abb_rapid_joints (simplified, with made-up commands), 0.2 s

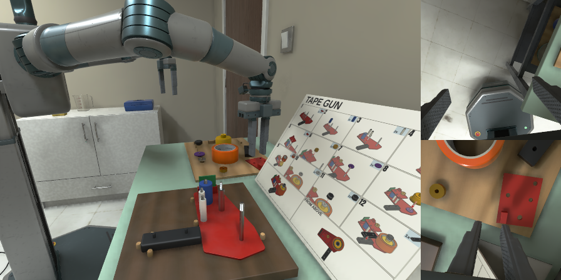R joints 102 69 -119 74 -81 75 -73, 580 -649 80, -1 0 -100, 97 -26 -1, 30. L joints 97 14 -85 92 -83 96 -101, 590 -12 240, 0 0 -100, 0 -100 0, 128. Torso joints 687. Base. Camera 57 -1098 334, 57 77 -30, 80 -60 -3
T_ROB_R: MoveAbsJ [102.2,68.8,-118.6,73.5,-80.6,75.3,-72.7], v10, fine, tool0;
T_ROB_R: g_MoveTo 29.7;
T_ROB_L: MoveAbsJ [97.4,14.0,-85.1,92.4,-82.7,96.4,-100.9], v10, fine, tool0;
T_ROB_L: g_MoveTo 128.0;
Set_torso [687.2];
Set_base [0.0,0.0,0.0];

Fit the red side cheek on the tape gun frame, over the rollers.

T_ROB_R: MoveAbsJ [98.0,65.3,-118.1,68.9,-79.1,71.7,-74.5], v150, fine, tool0;
T_ROB_L: MoveAbsJ [97.4,14.1,-85.0,92.6,-82.6,96.4,-100.8], v10, fine, tool0;
Set_base [0.1,0.0,0.0];
